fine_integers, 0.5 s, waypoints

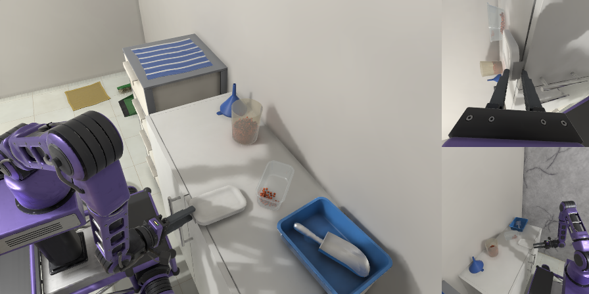R 364 -187 24, 90 31 -31, -32 -3 -95, 27. Camera 223 -680 799, 31 64 -70, 90 -44 1
36388,-18720,2399,-15594,11992,-7825,2673

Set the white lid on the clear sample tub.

40800,-20216,7294,-16000,8660,-7006,0
